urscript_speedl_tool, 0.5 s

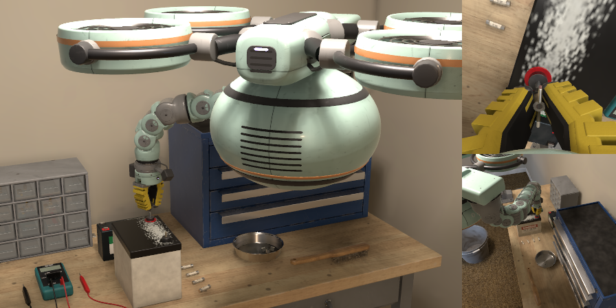R -220 645 1618, 0 100 0, -60 0 -80, 5. Camera 1754, 0 30 95, 100 0 0

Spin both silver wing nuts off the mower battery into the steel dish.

speedl(in_tool([-0.001, 0.000, -0.008, 0.00, 0.00, 0.00]), a=5)
rq_move(255)
